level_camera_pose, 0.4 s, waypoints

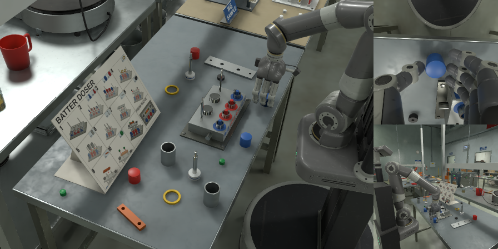R 342 1158 1386, -2 100 -5, -41 -5 -91, 42, tips 0 -34 176, 30 32 178, 0 32 179, -30 32 178. Base. Camera 2017, 2 69 72, 100 -3 0
R586790597498600495459495409042t500500500i500500500m500500500r500500500 B500500500

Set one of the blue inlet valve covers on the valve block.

R586790597498600496459495409022t500504500i500496499m500494500r500495499
